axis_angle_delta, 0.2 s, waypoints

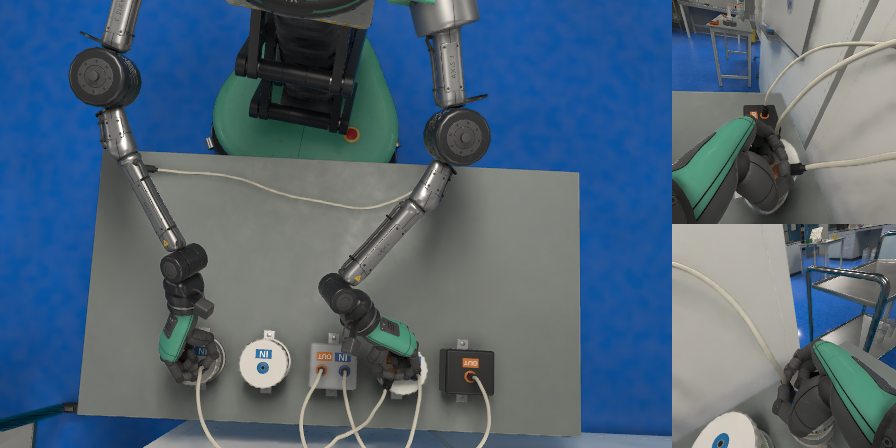R 757 -29 137, 45 57 -69, 79 -61 1, 0, tips 19 38 104, 20 54 107, 6 44 70, -10 40 62, -21 40 56. L 708 311 125, 70 14 -70, 20 -98 0, 0, tips 18 -39 107, 19 -52 108, 6 -43 74, -10 -41 66, -22 -39 59. Base. Camera 657 168 1474, -15 -1 -99, -19 98 2

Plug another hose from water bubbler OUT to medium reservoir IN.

right position: -0.2 0.0 -1.6; rotation: -0.60 0.74 -0.30 0.7; gripper: 0.1; thumb: 0.2 2.1 -1.3; index: 0.4 -2.1 -1.5; middle: 0.0 0.0 -0.3; ring: 0.0 0.0 -0.1; little: 0.0 0.0 -0.2
left position: 0.2 -0.2 -0.6; rotation: 0.00 0.14 -0.99 0.6; gripper: 0.1; thumb: 0.0 -0.2 -0.2; index: 0.0 0.2 -0.1; middle: 0.0 0.0 -0.2; ring: 0.0 0.0 -0.3; little: 0.1 0.0 -0.3
base: 0.0 0.0 0.0
